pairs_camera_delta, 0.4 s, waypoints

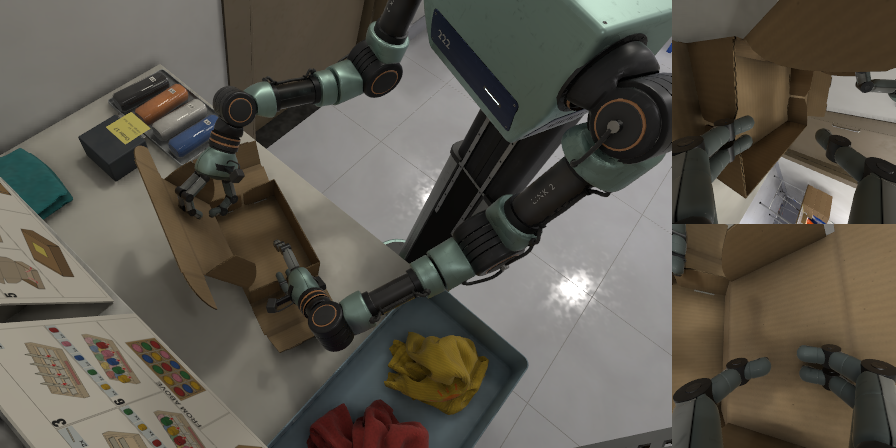R -274 -15 1018, -33 91 25, -64 -2 -77, 26, tips 0 -21 130, 12 20 131, -12 23 131. L -119 80 1072, -47 -45 76, -11 -82 -56, 67, tips 0 43 142, 12 -40 144, -12 -42 144. Base. Camera 1080, 12 -50 -86

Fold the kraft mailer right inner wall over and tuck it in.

R: position x=+81 y=-53 z=+23 rotation rx=-0.6 ry=+8.0 rz=-2.5 grip=+21 thumb thumb_x=+0 thumb_y=-10 thumb_z=+0 index index_x=+0 index_y=+10 index_z=+0 middle middle_x=+0 middle_y=+10 middle_z=-1 | L: position x=+2 y=+4 z=+8 rotation rx=+0.5 ry=+0.0 rz=+0.2 grip=+17 thumb thumb_x=+0 thumb_y=+0 thumb_z=+0 index index_x=+0 index_y=-18 index_z=-1 middle middle_x=+0 middle_y=-15 middle_z=-1 | base forward=+0 left=+0 turn_left=+0.0
